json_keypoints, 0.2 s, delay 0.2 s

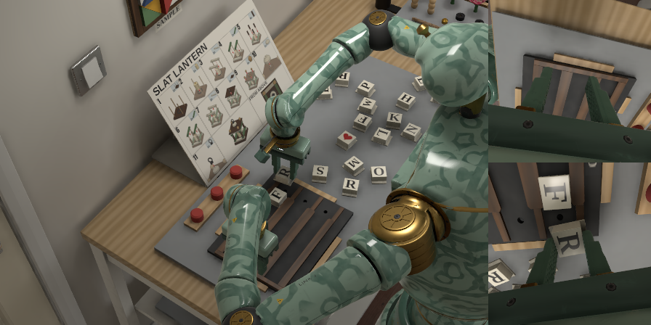R 469 8 76, 1 0 -100, 99 14 1, 33. L 368 290 122, 0 -1 -100, 100 -1 0, 44. Base. Camera -166 949 1457, 41 -50 -76, -81 -58 -5
{"right": {"points": [467.9, 7.6, 195.7, 442.4, 4.1, 75.5, 494.8, 11.8, 75.9]}, "left": {"points": [367.2, 290.8, 241.6, 399.5, 289.7, 121.7, 335.8, 290.3, 121.5]}, "base": [0.0, 0.0, 0.000]}

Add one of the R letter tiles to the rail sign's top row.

{"right": {"points": [456.8, 14.2, 180.1, 434.8, 14.2, 60.2, 477.7, 14.0, 60.1]}, "left": {"points": [367.3, 290.6, 241.6, 399.6, 289.6, 121.8, 335.9, 290.2, 121.5]}}
